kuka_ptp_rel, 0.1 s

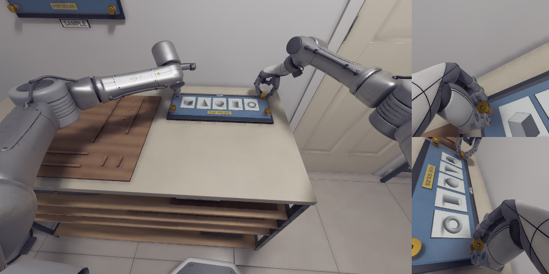R joints 75 40 -63 58 102 -59 -34, 822 -174 49, 0 0 -100, 49 87 1, 21, tips 16 32 134, 25 68 135, 6 70 135, -10 44 71. L joints 69 45 -68 86 45 -73 75, 803 211 47, 0 0 -100, -97 -26 0, 21, tips 15 -32 135, 25 -69 136, 7 -70 135, -11 -44 71. Torso joints 591. Base. Camera 135 8 508, 66 7 -75, 11 -99 0

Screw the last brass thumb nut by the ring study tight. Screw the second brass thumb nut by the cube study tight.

R: PTP_REL {A1 -0.01, A2 0.04, A3 0.01, A4 0.06, A5 0.00, A6 0.01, A7 0.02}
R: GRIP(18.8)
R: SET_thumb({thumb_x 0.7, thumb_y 3.9, thumb_z 0.2})
R: SET_index({index_x 0.0, index_y 1.5, index_z 0.0})
R: SET_middle({middle_x 0.0, middle_y 1.8, middle_z 0.1})
L: GRIP(4.6)
L: SET_thumb({thumb_x 0.6, thumb_y -5.5, thumb_z -1.2})
L: SET_index({index_x 0.2, index_y 1.3, index_z -0.7})
L: SET_middle({middle_x -1.0, middle_y 1.7, middle_z -0.7})
